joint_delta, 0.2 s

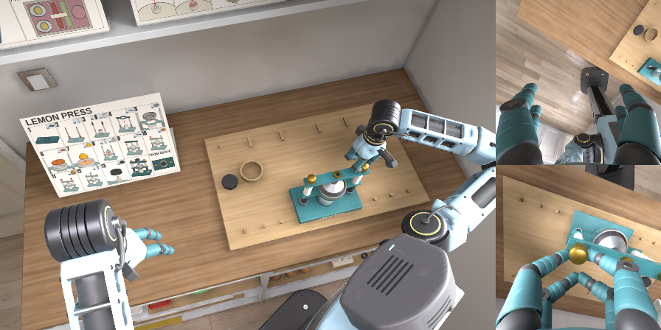R joints 63 105 -52 132 -77 94 132, 314 -380 1088, 0 0 -100, 20 98 0, 18, tips 18 -17 130, 19 17 131, -19 5 125, -19 -5 125. L joints 160 35 -129 74 -42 115 -60, 412 260 1386, 0 0 -100, 0 -100 0, 112, tips 19 66 131, 19 -66 131, -19 -66 131, -19 66 131. Torso joints 757. Base. Camera 173 210 2047, 33 -32 -89, -69 -72 0

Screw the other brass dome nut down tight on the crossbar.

R491506507497502501633485t501533481i498453461m500469473r500531473 L500500500500500500500500 B500500500
